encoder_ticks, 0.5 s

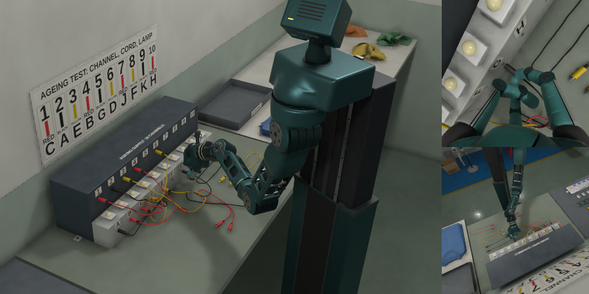R joints 105 19 80 -137 45 -64, -1 -563 834, -5 -49 -87, -48 78 -41, 14, tips 0 29 104, 7 4 149, -7 4 149. Torso joints 676. Base. Camera 973 810 2009, -53 -66 -53, -79 62 3
3237,2263,2960,484,2560,1316,14,0,29,104,7,4,149,-7,4,149,676,0,0,2048

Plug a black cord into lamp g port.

3320,2213,2880,986,2556,849,0,0,29,104,-2,0,143,2,0,144,676,0,0,2048
